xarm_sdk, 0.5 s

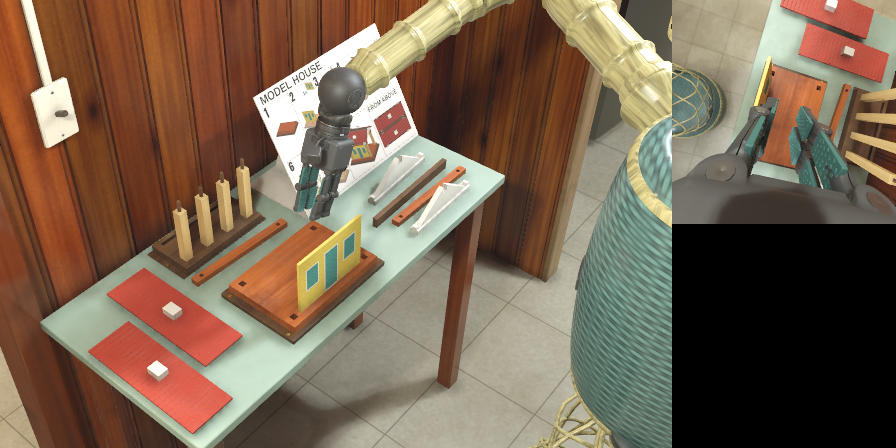R 711 -86 218, 10 36 -93, 96 -28 0, 27. Camera 168 1061 1302, 30 -68 -67, -92 -40 0
arm.set_servo_cartesian([711.0, -85.8, 218.0, -179.9, -21.7, 73.9])
arm.set_gripper_position(206)

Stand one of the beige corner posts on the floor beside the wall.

arm.set_servo_cartesian([821.6, -142.8, 231.5, -180.0, -21.3, 74.1])
arm.set_gripper_position(243)
